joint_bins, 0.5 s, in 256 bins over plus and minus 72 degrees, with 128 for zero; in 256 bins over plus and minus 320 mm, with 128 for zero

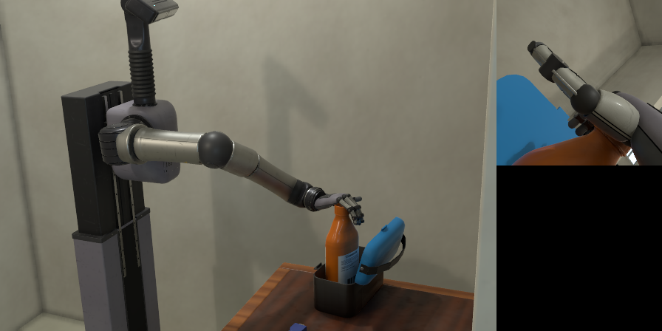R joints 95 5 51 78 17 84 -53, 658 -5 928, 71 -24 -66, 62 -24 75, 17, tips 100 23 44, 17 52 105, 2 53 106, -11 56 103. Torso joints 757. Camera 1110 -1562 1595, -41 86 -30, 91 42 -4

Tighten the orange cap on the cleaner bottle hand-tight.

125 123 130 120 133 133 125 54 128 128 128 128 128 128 128 128 128 128 128 128 128
